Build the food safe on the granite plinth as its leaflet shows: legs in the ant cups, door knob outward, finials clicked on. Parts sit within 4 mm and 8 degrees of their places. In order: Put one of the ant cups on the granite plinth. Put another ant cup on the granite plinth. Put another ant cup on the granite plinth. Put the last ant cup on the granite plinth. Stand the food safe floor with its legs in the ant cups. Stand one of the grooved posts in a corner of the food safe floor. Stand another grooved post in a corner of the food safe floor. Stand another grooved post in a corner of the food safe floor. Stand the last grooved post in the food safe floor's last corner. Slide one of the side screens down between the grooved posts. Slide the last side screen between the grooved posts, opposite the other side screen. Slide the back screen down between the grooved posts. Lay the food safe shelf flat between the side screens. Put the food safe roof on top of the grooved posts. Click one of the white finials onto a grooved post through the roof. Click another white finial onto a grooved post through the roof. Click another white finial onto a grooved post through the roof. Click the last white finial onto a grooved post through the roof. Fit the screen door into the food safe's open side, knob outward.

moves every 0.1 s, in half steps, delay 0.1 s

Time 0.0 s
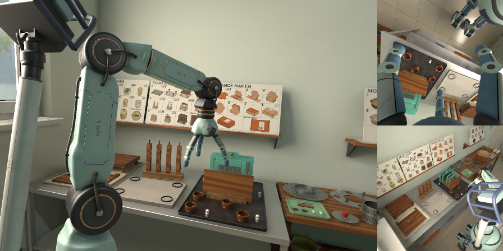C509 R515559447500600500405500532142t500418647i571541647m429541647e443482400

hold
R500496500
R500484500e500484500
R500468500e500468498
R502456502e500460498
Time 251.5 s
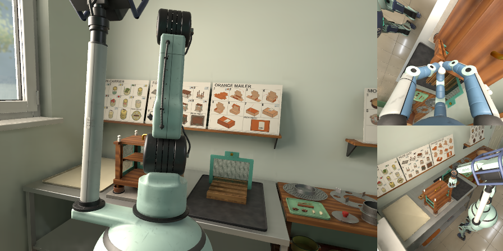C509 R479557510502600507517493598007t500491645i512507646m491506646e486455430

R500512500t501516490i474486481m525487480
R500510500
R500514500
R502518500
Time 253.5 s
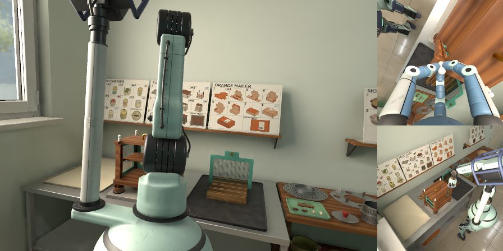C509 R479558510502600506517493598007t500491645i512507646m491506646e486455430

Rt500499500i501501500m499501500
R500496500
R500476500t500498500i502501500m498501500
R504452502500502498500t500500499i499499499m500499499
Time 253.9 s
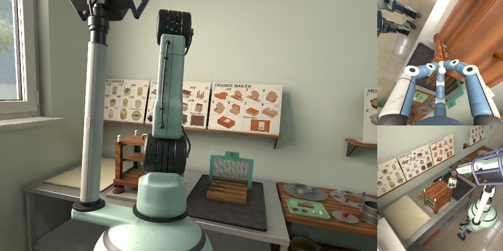C509 R479557510502600507517493598013t500489646i515509647m488508646e486455429

R523450513500516500500t500494499i503502499m496502499
R547464528500532502500t500493501i502501500m495502500
R572488543502550504500t500493502m495503501
R590506554502564504500t500496501i501501501
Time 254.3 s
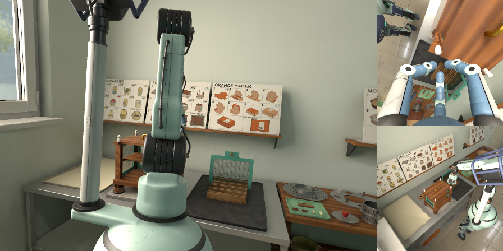C509 R489549515502600507539493592020t500482646i517509646m484509646e487455431

R597514559500568504500
R599516559500568502500t500499500
R598518557502568502500
R600518557502570502500
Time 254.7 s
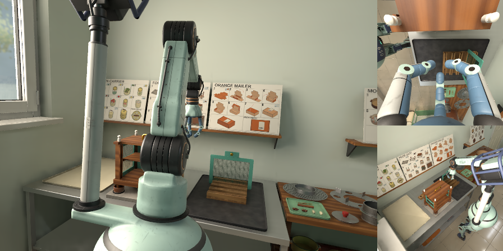C509 R510552528502600505580496560023t500480646i517510647m483510646e492460446

R598516557502570502500
R599516559502570502500
R599516561502570502500
R597516559502568502500
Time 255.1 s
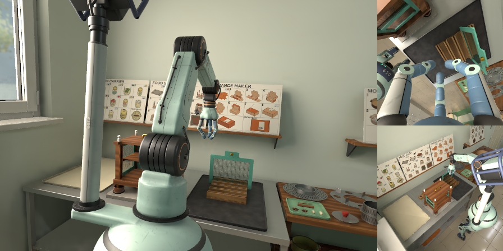C509 R531555541501600504599498511023t500480646i517510647m483510646e502468460

R598518557502568502500
R597518559502568500500
R599518559502570500500
R598518557500568502500
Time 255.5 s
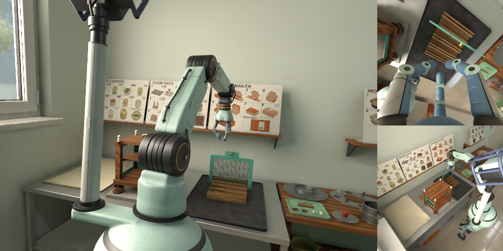C509 R553558554501600504592500460023t500480646i517510647m483510646e514483474

R586522552500560502500
R570530545502550500500
R541532528502530498500
R515532513502512498500
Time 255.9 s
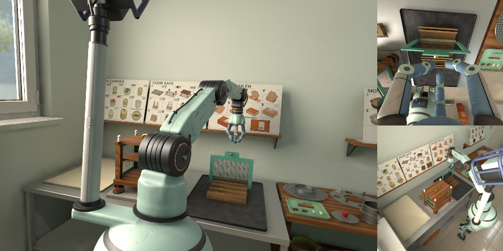C509 R568564563501600503571501430023t500480646i517510647m483510646e525503485

R504518504502504500500
hold
hold
hold
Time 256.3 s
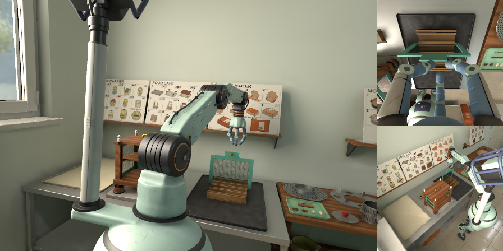C509 R569566563501600504570502429023t500480646i517510647m483510646e525504485

R498522498
R496542496502500498500
R496548496
R498544498502500500500
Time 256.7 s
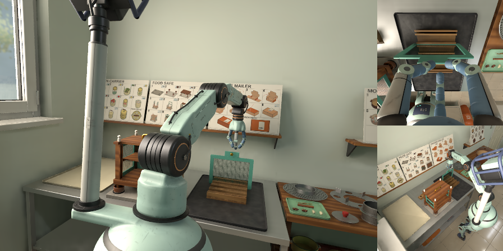C509 R568573563502600505570502429023t500480646i517510647m483510646e525502485

R500538500
R502530500t500505500i496497500m504498500
R500516500
R500506500i495497500m504497500
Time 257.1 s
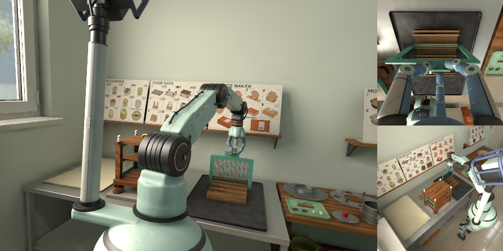C509 R568580563502600505570503429018t500484646i515508647m485509647e525504485

Rt500505500i495498500m504497500
Ri495498500m504497500
Rt500505500i495497500m504498500
Rt500505500i495497500m501500500
